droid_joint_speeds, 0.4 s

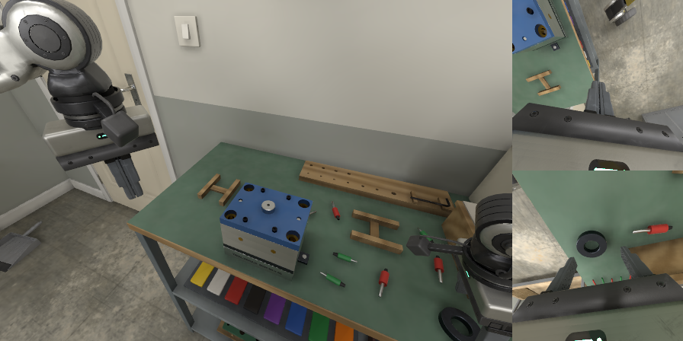R joints 104 64 -121 126 -101 88 -17, 331 -314 45, -6 -29 -96, 98 -20 0, 80. L joints 105 67 -81 124 108 -105 105, 336 260 221, 1 0 -100, -71 70 -1, 0. Torso joints 398. Base. Head 11 36. Camera 126 17 446, 79 15 -59, 19 -98 0

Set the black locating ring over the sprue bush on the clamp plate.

[-0.11, -0.02, -0.03, 0.02, -0.09, -0.07, 0.11, 0.27, 0.00, 0.00, 0.00, 0.00, 0.00, 0.00, 0.00, 0.95, 0.000, 0.000, 0.000, 0.000, 0.00, 0.00]
